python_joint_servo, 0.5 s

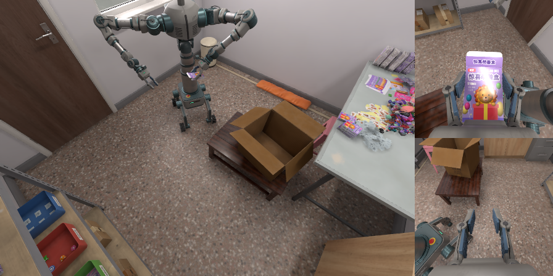R joints 61 107 -98 134 29 2 -144, 349 -351 809, 67 48 -57, 59 -81 0, 37. L joints 113 30 -137 132 -1 -13 -93, 346 -27 823, 8 -76 -64, -99 -12 2, 71. Torso joints 270. Base. Camera 1502 -301 1682, -53 17 -83, 32 95 -1
right.servo_j([1.061, 1.869, -1.706, 2.338, 0.502, 0.034, -2.522])
right.gripper.move(0.037)
left.servo_j([1.980, 0.530, -2.388, 2.304, -0.015, -0.230, -1.621])
left.gripper.move(0.071)
torso.move(0.270)
base.move(0.000, 0.000, 0.000)

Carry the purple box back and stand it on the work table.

left.gripper.move(0.066)
base.move(-0.002, 0.011, 0.011)
